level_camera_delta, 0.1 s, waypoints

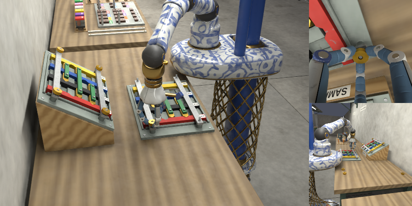R -5 726 1110, 0 100 0, -65 0 -76, 22, tips 0 -18 146, 15 10 146, -19 11 146. Base. Camera 784, 0 51 86, 100 0 0

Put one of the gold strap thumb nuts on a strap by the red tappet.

R502501497499559500486t500513494i480490489m522488488 B500500500
